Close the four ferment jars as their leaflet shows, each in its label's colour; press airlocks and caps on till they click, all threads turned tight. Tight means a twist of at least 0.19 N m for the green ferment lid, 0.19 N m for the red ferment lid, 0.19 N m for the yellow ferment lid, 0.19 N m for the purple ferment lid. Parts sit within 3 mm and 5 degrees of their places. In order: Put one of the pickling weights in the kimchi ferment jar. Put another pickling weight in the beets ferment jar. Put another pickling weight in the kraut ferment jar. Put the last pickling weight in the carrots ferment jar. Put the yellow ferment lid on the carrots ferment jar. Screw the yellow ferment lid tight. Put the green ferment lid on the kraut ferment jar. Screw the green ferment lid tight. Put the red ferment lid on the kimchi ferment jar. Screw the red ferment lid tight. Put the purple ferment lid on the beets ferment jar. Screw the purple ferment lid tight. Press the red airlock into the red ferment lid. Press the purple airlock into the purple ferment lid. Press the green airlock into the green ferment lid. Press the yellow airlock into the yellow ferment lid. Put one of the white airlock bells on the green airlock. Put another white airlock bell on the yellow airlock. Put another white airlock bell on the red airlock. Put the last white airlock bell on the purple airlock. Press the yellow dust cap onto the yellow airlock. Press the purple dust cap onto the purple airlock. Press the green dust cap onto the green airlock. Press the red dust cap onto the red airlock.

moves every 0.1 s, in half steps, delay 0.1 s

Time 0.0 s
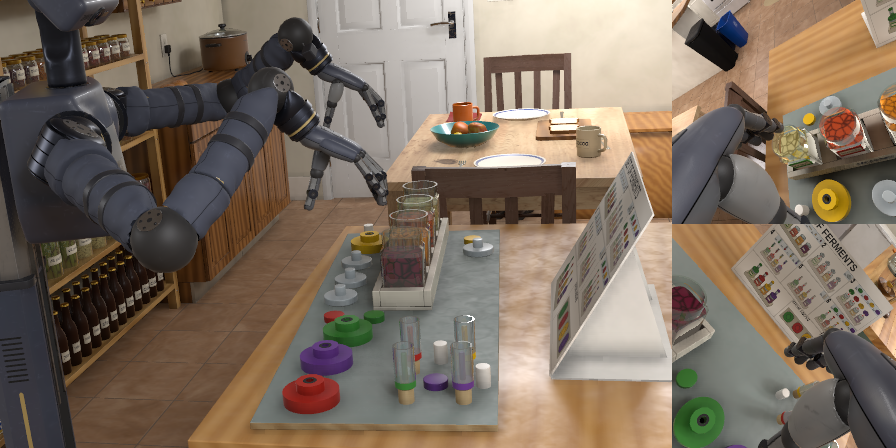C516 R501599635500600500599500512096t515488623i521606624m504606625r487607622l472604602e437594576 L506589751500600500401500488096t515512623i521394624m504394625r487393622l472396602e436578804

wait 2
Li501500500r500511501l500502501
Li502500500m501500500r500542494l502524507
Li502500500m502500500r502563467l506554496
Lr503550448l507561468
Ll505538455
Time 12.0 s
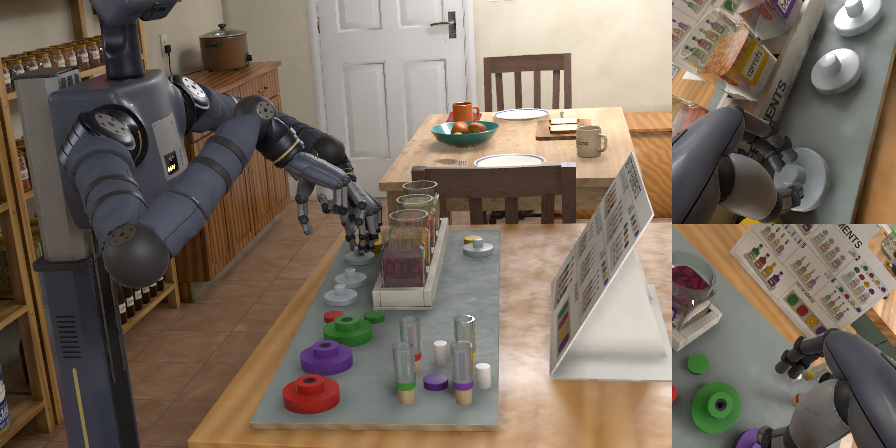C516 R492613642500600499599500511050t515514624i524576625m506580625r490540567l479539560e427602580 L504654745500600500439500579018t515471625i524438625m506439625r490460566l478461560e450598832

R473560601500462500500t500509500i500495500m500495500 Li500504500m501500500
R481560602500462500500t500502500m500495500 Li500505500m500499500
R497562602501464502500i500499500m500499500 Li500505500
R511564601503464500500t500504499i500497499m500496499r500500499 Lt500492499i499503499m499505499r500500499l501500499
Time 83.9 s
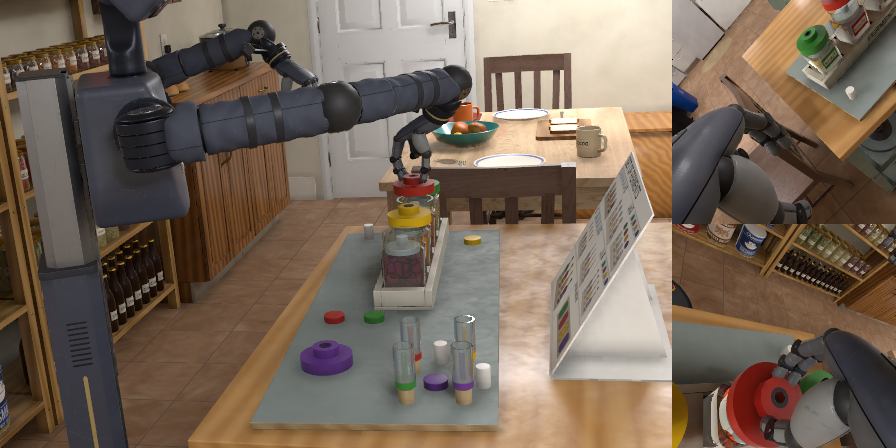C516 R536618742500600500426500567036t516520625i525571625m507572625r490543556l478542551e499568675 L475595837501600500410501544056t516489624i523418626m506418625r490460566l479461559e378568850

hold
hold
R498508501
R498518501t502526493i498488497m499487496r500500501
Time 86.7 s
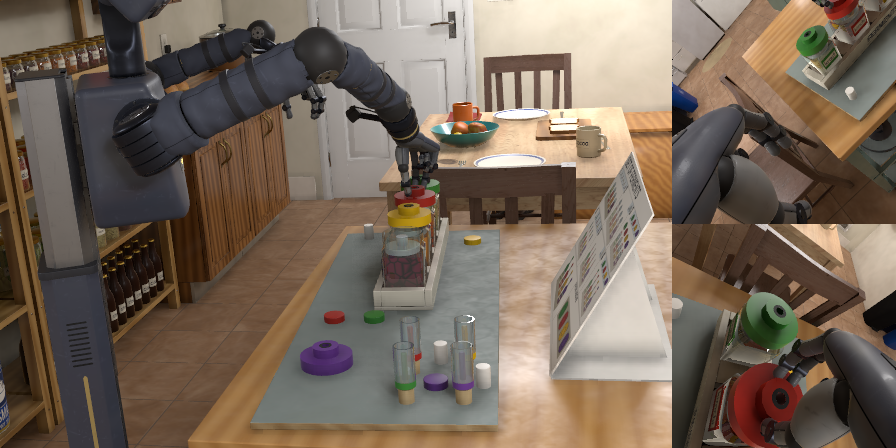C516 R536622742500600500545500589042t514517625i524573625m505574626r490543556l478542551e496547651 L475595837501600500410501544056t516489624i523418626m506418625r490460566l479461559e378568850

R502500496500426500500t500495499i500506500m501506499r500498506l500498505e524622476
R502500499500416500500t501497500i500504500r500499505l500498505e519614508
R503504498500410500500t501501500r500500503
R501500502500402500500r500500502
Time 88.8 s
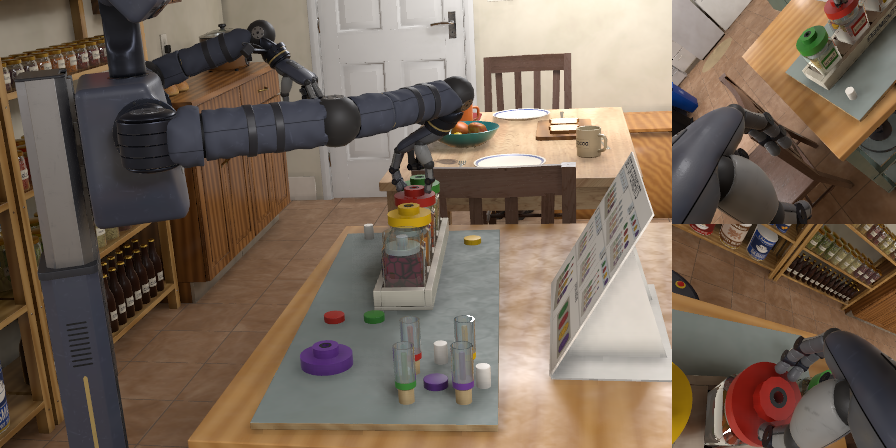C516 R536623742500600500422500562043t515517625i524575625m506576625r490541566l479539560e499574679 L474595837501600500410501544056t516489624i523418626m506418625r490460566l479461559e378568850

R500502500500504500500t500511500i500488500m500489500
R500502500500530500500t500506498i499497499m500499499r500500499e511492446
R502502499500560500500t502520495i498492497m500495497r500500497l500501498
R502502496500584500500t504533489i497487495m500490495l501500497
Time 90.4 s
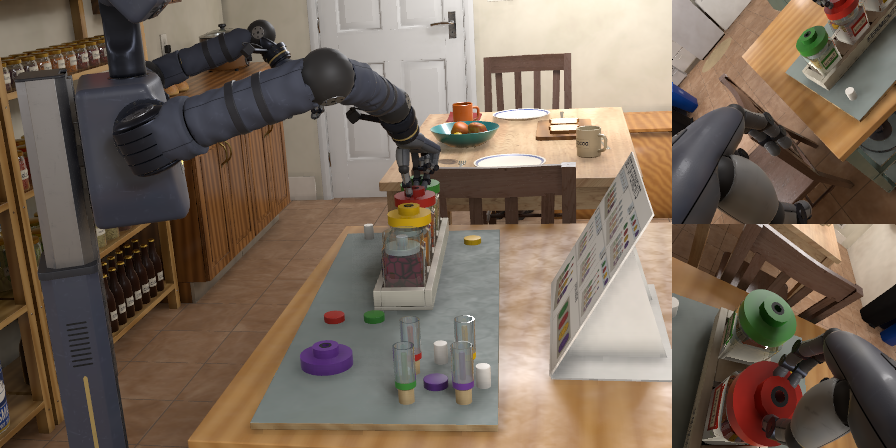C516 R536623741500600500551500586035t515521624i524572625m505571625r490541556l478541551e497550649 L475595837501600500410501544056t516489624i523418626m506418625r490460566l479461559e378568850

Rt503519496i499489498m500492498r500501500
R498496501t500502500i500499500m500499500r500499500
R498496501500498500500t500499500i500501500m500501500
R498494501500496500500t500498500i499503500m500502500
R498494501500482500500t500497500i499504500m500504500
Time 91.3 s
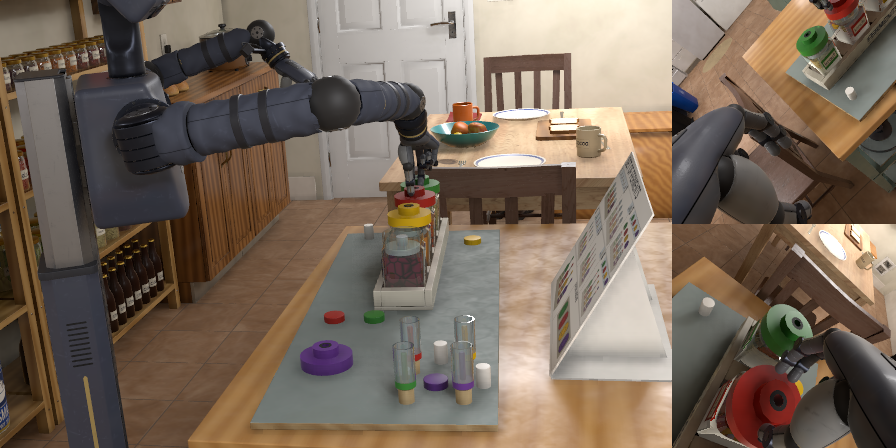C516 R536622742500600500507500600054t515511625i524580626m506581625r490540561l478540554e500567648 L474595837501600500410501544056t516489624i523418626m506418625r490460566l479461559e378569850

R500500500500406500500t500501500r500500502l501499504
R498500501502402499500t500501500l501499504
R498502501500408500500r500500502l500500502
R500500500499416498500r500500502l500500502
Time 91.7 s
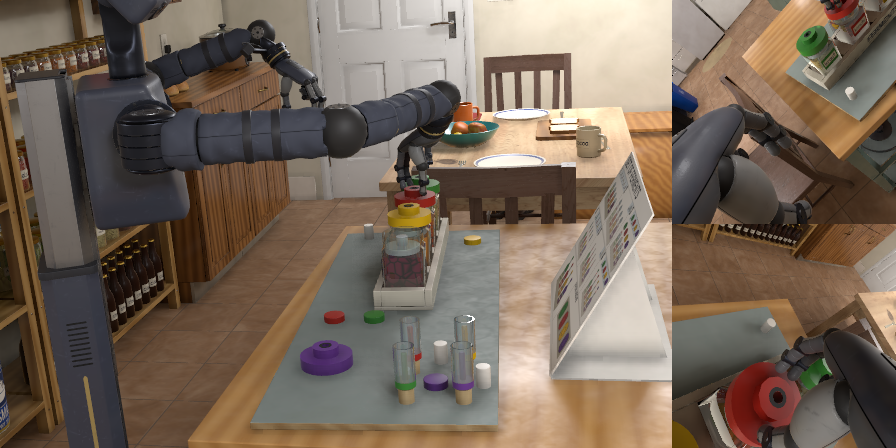C516 R536622742500600501442499581054t515512625i524581626m506581625r490540563l479539559e501576666 L474595837501600500410501544056t516489624i523418626m506418625r490460566l479461559e378569850

R498500501499438498500r500500502l500500501
R498498501499472498500r500500502
hold
hold
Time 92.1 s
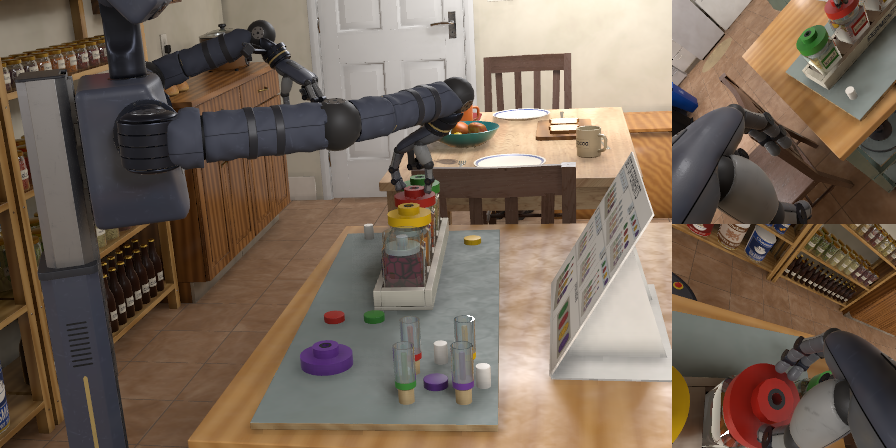C516 R536622742500600501422499562054t515512625i524581626m506581625r490540566l479539560e499575678 L474595837501600500410501544056t516489624i523418626m506418625r490460566l479461559e378569850

hold
hold
R500504500t500505500i500495500m500495500
R500506500t500512500i500488500m500488500
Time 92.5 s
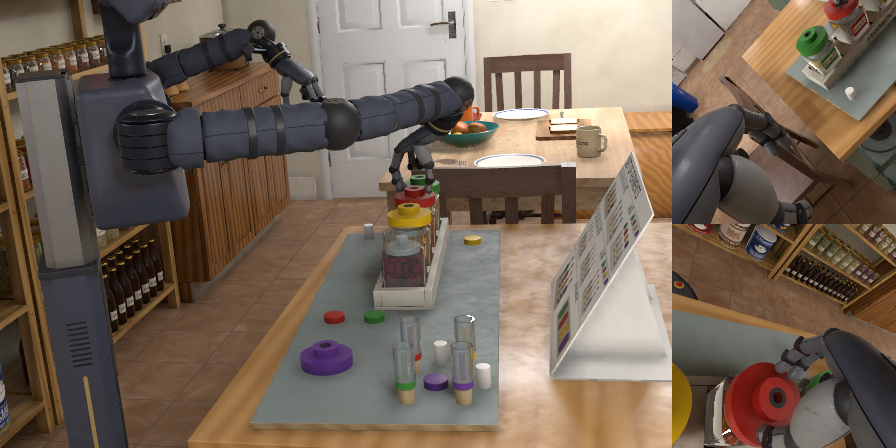C516 R536622742500600500422500562052t515513625i524580626m506580625r490540566l479539560e499575678 L475595837501600500410501544056t516489624i523418626m506418625r490460566l479461559e378569850

Rt500512500i500488500m500488500
R502502499500504500500t500511500i500488500m500488500
R500502500499528498500t501507498i499496498m500498498e509498450
R502502499500558500500t502521494i498491497m500493496r500500497l500500498
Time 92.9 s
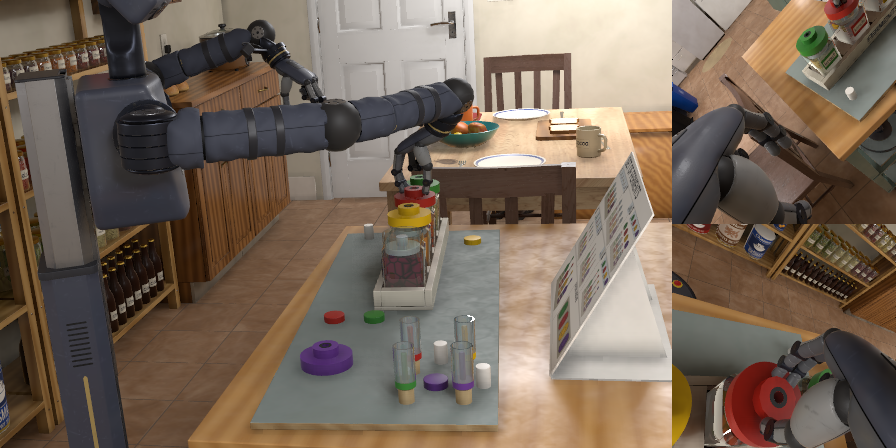C516 R536623742501600500427501569037t515518625i525571626m506570626r490540566l479539560e500575674 L474595837501600500410501544056t516489624i523418626m506418625r490460566l479461559e378568850

R502502496501584502500t503534488i497486495m500488494l501500497
R500500497501596502500i498485496r500500497e502486384
R497500500502596499500t504534489i498481495m499484495r500500497l501501497
R498498501502590499500r500500497e492452429
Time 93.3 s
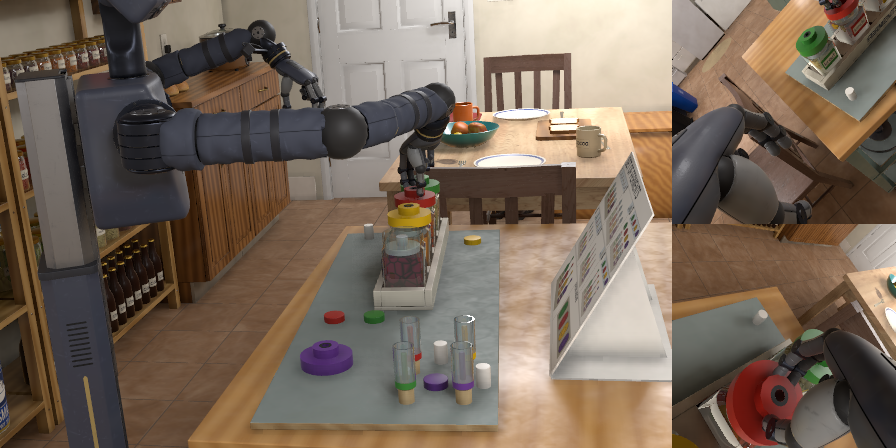C516 R536623741500600499485501599035t514522624i524572625m506571625r490540562l479539556e501573652 L475595837501600500410501544056t516489624i523418626m506418625r490460566l479461559e378569850

R498498501503582500500t505533489r500500497l500500498
R498500501501574502500r500500497l500500498
R498500501501570502500e492438496
R498498501500552500500r500501498l500501498
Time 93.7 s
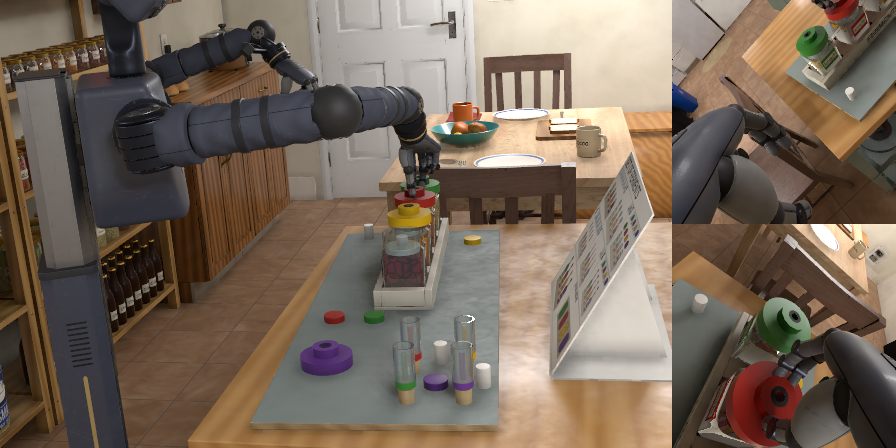C516 R536624741500600500541500591035t514521624i524571625m506571625r491540558l479540553e499561646 L475595837501600500410501544056t516489624i523418626m506418625r490460566l479461559e378568850

hold
R498498501500506500500
Rr499501499l500501499
hold
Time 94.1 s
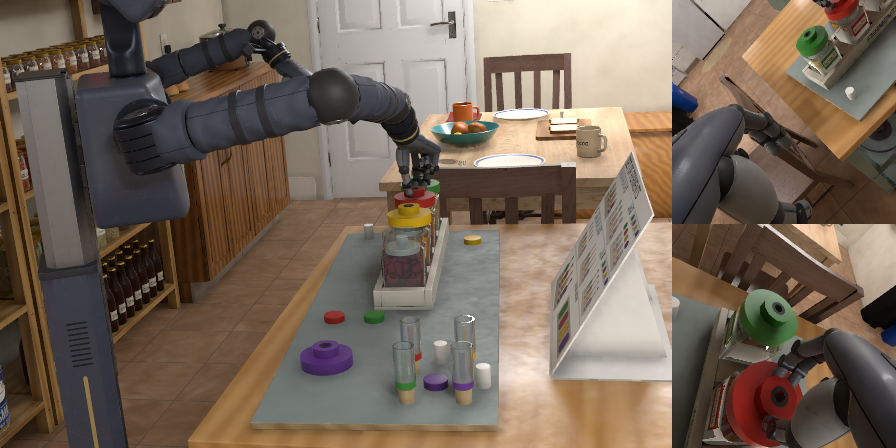C516 R536624741500600501551500586035t514521624i524571625m505571625r490541557l478541552e499558646 L475595837501600500410501544056t516489624i523418626m506418625r490460566l479461559e378568850

Rt506532490i497482495
Rt503516497i499491499m500493498
R498496501t500500499i501500500m500501500r501500500l500499500
R498496501500498500500t500499500i501502500m500502500
R498494501499494498500t500498500i500503500m500503500
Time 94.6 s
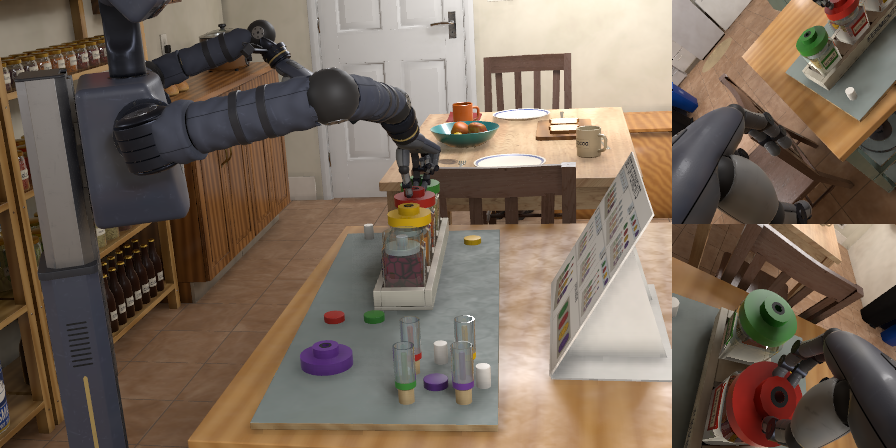C516 R536623741500600500550500586038t514519624i525572626m505572625r490542557l478541552e499558646 L475595837501600500410501544056t516489624i523418626m506418625r490460566l479461559e378568850

R498494501499476498500t500497500i500504500m500503500
R500498500500452500500t501493500i499508500m500508500r499499502l501500502
R502502499500430500500t501493500i499506500r499499504l501499505e509572505
R503502498500418500500t501497500m501505500e511590524
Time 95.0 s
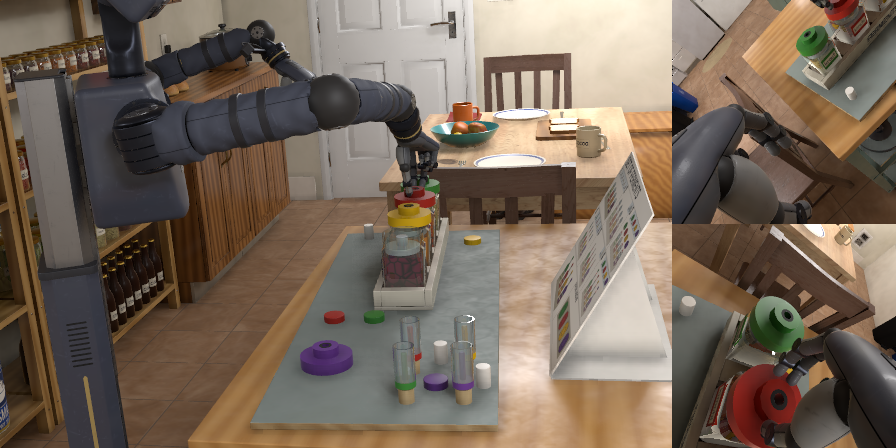C516 R536623742500600500527500596050t514514624i524579626m505578625r490541558l479540553e500566646 L474595837501600500410501544056t516489624i523418626m506418625r490460566l479461559e378568850

R502502499500410500500m501501500r500500506l500499502
R500502500500404500500l500500502
R498498501500404500500r500500504
R498500501499410498500t500501500l500500502
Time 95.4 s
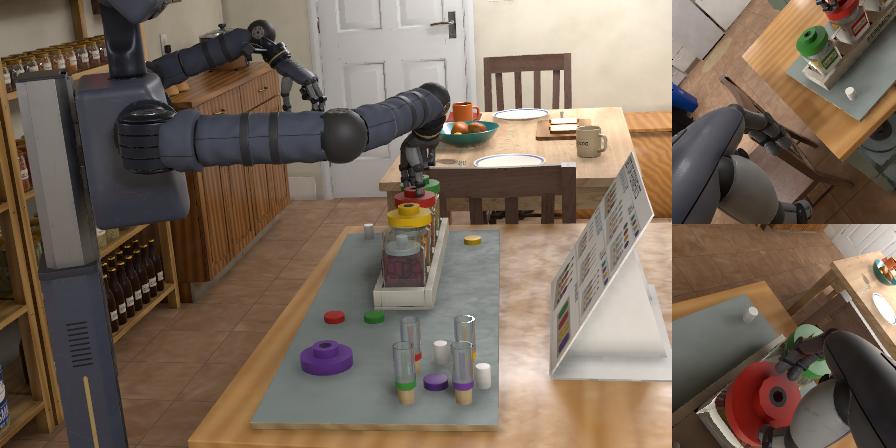C516 R536623742500600500461500592053t515512624i524581626m506581625r490541564l479539557e501577661 L475595837501600500410501544056t516489624i523418626m506418625r490460566l479461559e378569850

R500502500499418498500l500500502e490484623
R500500500499446498500
R500496500499478498500
hold
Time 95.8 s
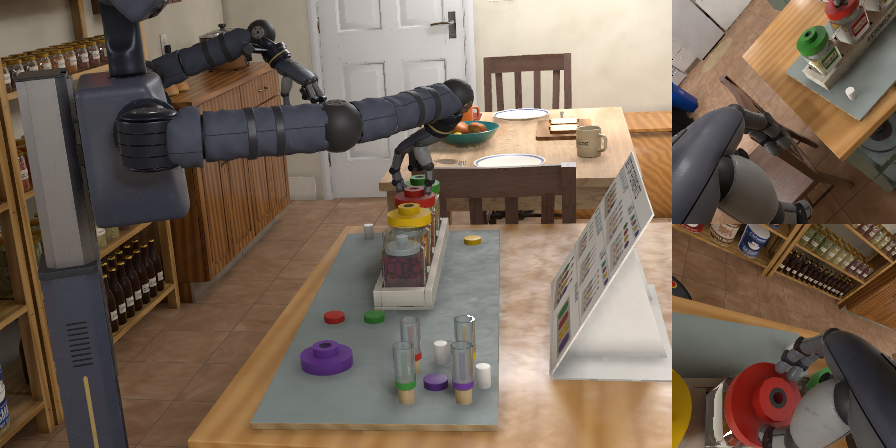C516 R536623742500600501422499563053t515513624i524581626m506581625r490540566l478539559e499575678 L475595837501600500410501544056t516489624i523418626m506418625r490460566l479461559e378568850

hold
hold
hold
R501504502t500507500i500493500m500493500
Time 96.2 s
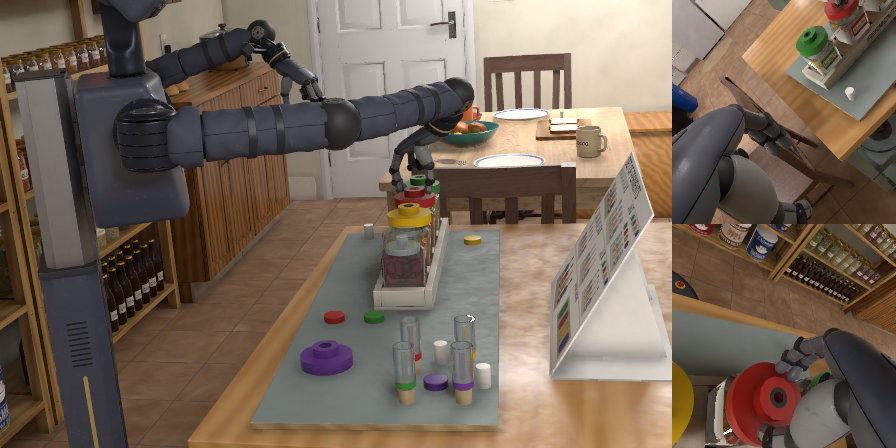C516 R536623742500600500422500562053t515513624i524581626m506581625r490540566l478539559e499575679 L475595837501600500410501544056t516489624i523418626m506418625r490460566l479461559e378568850

R500506500t500512500i500488500m500488500
Rt500512500i500488500m500488500
R500500500500504500500t501500500i500494500m500495500
R500502500500530500500t501511498i499495498m500496498r500500499l501500499
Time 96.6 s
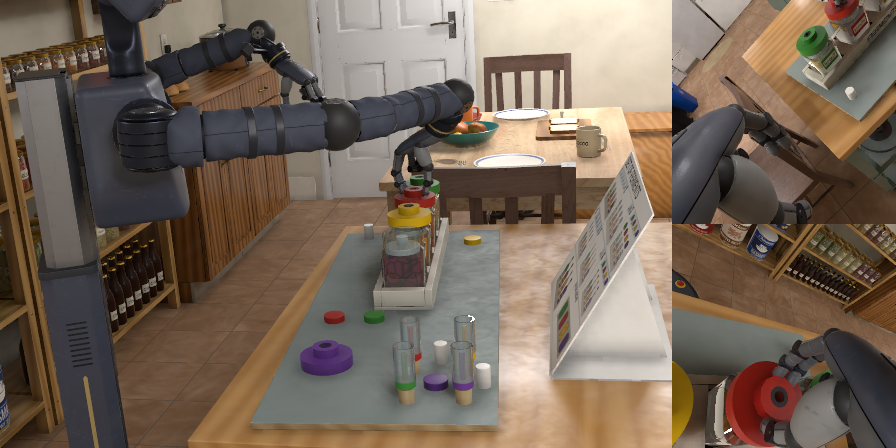C516 R536623742500600500422500562038t515519625i524572626m506572626r490540566l478539559e499575678 L475595837501600500410501544056t516489624i523418626m506418625r490460566l479461559e378568850

R502502499500560500500t502525493i498490496m499491495r500500497l501500497e515506406
R502500496500582500500t504535488i498486495m499487494
R500500497502596499500t504533490i498485496r500500497e505486387
R498498501503596500500t504533490i498481496m500484495r500500497l500500498
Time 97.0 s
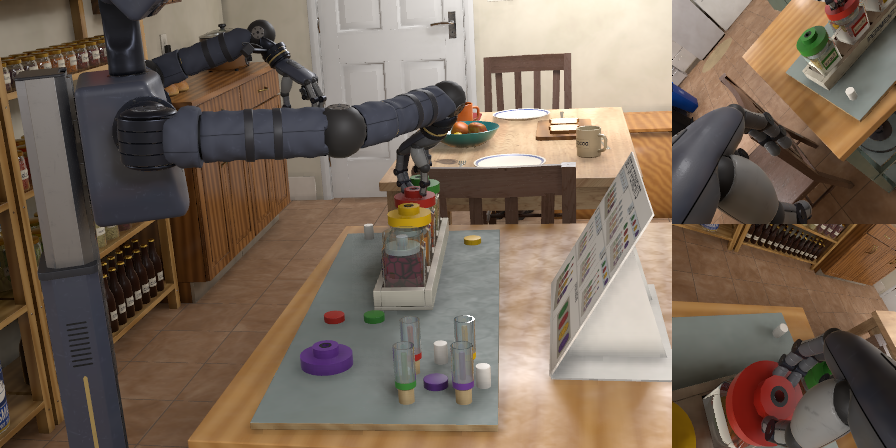C516 R536624741500600499459501591035t515522624i524572625m506572625r490540563l479540556e501575656 L475595837501600500410501544056t516489624i523418626m506418625r490460566l479461559e378568850

R498498501503590500500l501501498e494456431
R498498501501582502500t504533489i497482495r500500497l501501498
R498500501501574502500l500501498
R498500501502570499500t506534489r500501497l500500498e492440493
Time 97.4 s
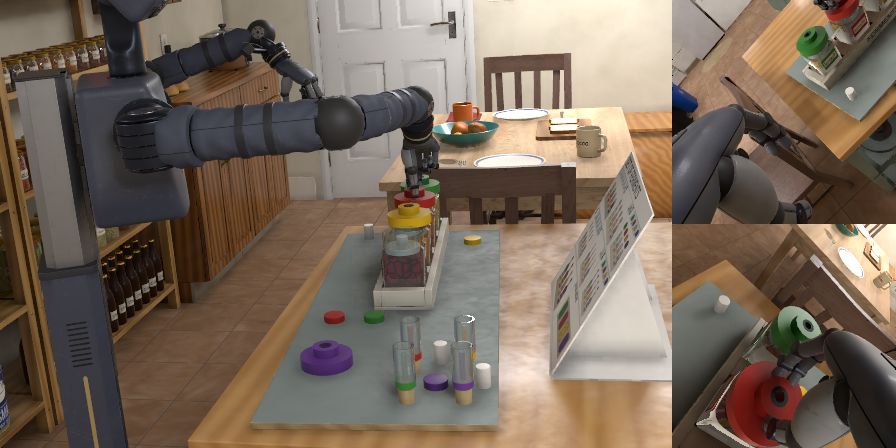C516 R536624742500600499523501597035t513521624i525571625m506571625r490540560l479540554e500565646 L475595837501600500410501544056t516489624i523418626m506418625r490460566l479461559e378568850

R498498501502552499500
R500498503500524500500r500501498l500501498
hold
hold
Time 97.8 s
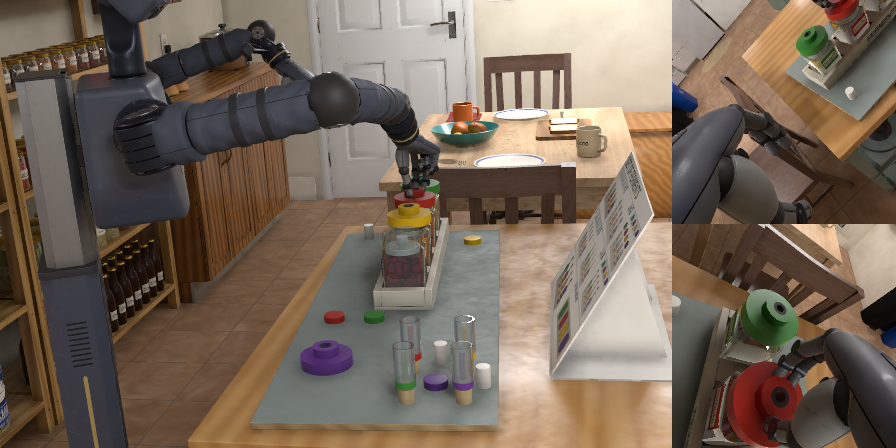C516 R536624742500600500550500586035t512521624i524571625m506571625r490541557l479541552e499559646 L475595837501600500410501544056t516489624i523418626m506418625r490460566l479461559e378568850

Rt507532490r499501499
Rt503516497i499492499m500493498r500501500
R498496501t499500500i500501500m500501500r500500501
R498494501500498500500t500499500i500502500m500502500r500499501
R500494500500490500500t500498500i500503500m500503500
